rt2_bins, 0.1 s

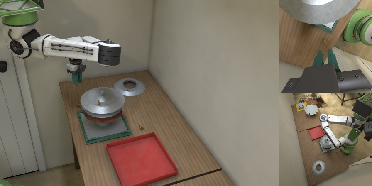R 581 40 185, 0 0 -100, -95 -30 0, 18. Base. Camera 5 -1141 1044, 54 61 -58, 78 -63 6

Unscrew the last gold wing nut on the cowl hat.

0 128 115 139 128 128 116 206 128 128 128
